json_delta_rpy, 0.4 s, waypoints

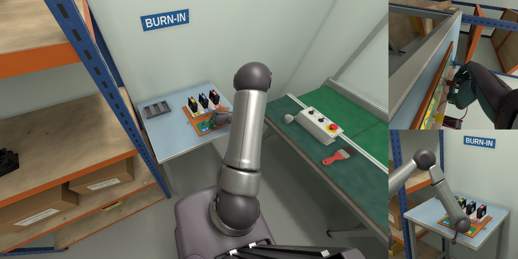R 548 -125 36, 83 22 -51, -20 98 9, 2, tips 19 34 107, 18 57 108, 6 45 62, -10 43 56, -22 42 51. Base. Camera 14 133 707, 57 -15 -80, -26 -97 0

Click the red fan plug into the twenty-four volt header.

{"arm": {"position": {"x": -0.2, "y": -0.1, "z": -5.3}, "rotation": {"roll": 1.7, "pitch": 0.1, "yaw": -0.5}, "grip": 0.00, "thumb": {"thumb_x": 0.8, "thumb_y": 6.3, "thumb_z": -2.2}, "index": {"index_x": 2.0, "index_y": -7.5, "index_z": -4.0}, "middle": {"middle_x": 0.0, "middle_y": 0.0, "middle_z": -0.1}, "ring": {"ring_x": -0.2, "ring_y": 0.3, "ring_z": -0.2}, "little": {"little_x": 0.5, "little_y": 0.0, "little_z": 0.0}}, "base": {"forward": -0.1, "left": -0.1, "turn_left": 0.0}}
